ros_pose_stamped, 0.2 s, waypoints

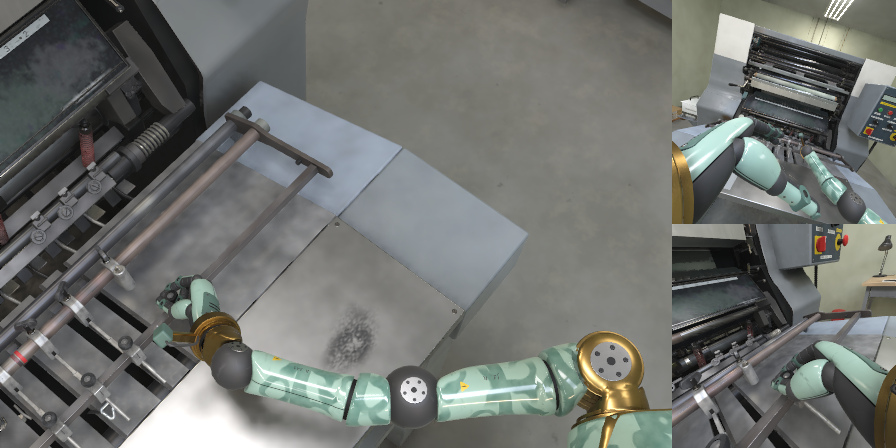R 597 -362 1052, 73 -25 -64, -38 -92 -8, 0, tips 16 40 103, 15 50 103, 3 38 61. L 374 78 1347, -25 -86 -45, -95 30 -5, 81, tips 13 10 103, 18 -89 104, 3 -89 105. Camera 429 125 2176, -6 -46 -88, -100 9 2
right_pose: {position: {x: 0.5975, y: -0.3616, z: 1.0524}, orientation: {x: 0.884, y: -0.191, z: 0.425, w: 0.047}}
right_gripper: {position: 0.0000}
right_thumb: {thumb_x: 0.0162, thumb_y: 0.0405, thumb_z: 0.1028}
right_index: {index_x: 0.0149, index_y: 0.0501, index_z: 0.1033}
right_middle: {middle_x: 0.0028, middle_y: 0.0384, middle_z: 0.0606}
left_pose: {position: {x: 0.3739, y: 0.0781, z: 1.3471}, orientation: {x: 0.492, y: -0.696, z: 0.327, w: 0.407}}
left_gripper: {position: 0.0806}
left_thumb: {thumb_x: 0.0127, thumb_y: 0.0103, thumb_z: 0.1033}
left_index: {index_x: 0.0178, index_y: -0.0890, index_z: 0.1043}
left_middle: {middle_x: 0.0034, middle_y: -0.0895, middle_z: 0.1053}

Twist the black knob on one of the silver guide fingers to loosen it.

right_pose: {position: {x: 0.6047, y: -0.3613, z: 1.0475}, orientation: {x: 0.886, y: -0.173, z: 0.429, w: 0.032}}
right_thumb: {thumb_x: 0.0170, thumb_y: 0.0644, thumb_z: 0.0884}
right_index: {index_x: 0.0172, index_y: 0.0299, index_z: 0.0937}
right_middle: {middle_x: 0.0031, middle_y: 0.0411, middle_z: 0.0704}
left_pose: {position: {x: 0.3768, y: 0.0781, z: 1.3466}, orientation: {x: 0.490, y: -0.697, z: 0.327, w: 0.408}}
